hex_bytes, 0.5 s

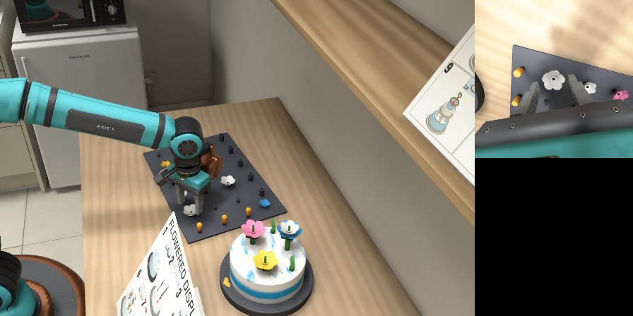R -117 929 996, 0 100 0, -79 0 61, 54. Camera 982, 1 61 79, 100 -1 0

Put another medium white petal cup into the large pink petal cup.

7FF80289180080080089A
